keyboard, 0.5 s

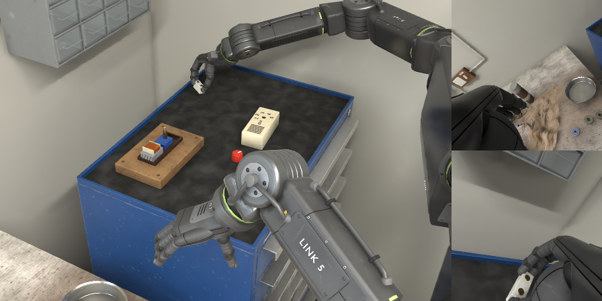R -52 767 1310, -28 95 -10, -55 -7 83, 30, tips 13 17 104, 20 56 105, 4 62 105, -9 36 47, -18 35 43. L -24 604 546, 0 100 0, 98 0 -21, 81, tips 13 10 103, 18 -89 104, 3 -90 105, -11 -90 102, -24 -88 86. Base. Camera 848, 2 60 80, 100 -3 0

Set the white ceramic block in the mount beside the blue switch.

R> a36 f3 s109 k1 q16 j4 x15
